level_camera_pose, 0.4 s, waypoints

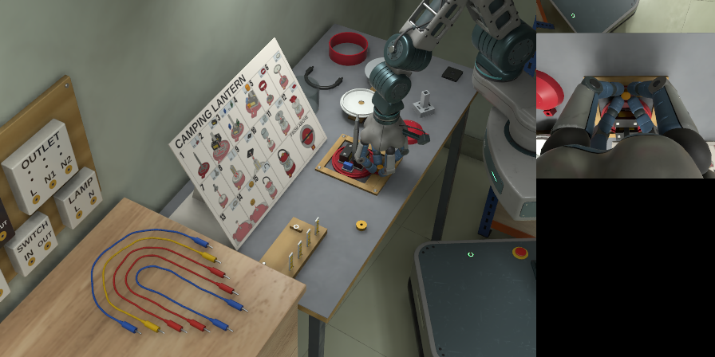R 233 1346 1299, 0 100 0, -97 0 -23, 16, tips 0 -17 156, 18 0 157, 0 18 156, -17 0 156. Base. Camera 1370, -2 73 68, 100 3 0
R558836575500600500403500477016t500500500i500500500m500500500r500500500 B500500500

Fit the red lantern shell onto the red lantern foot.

R558831575500600500403500477019t500498501i502500501m500501500r498500501
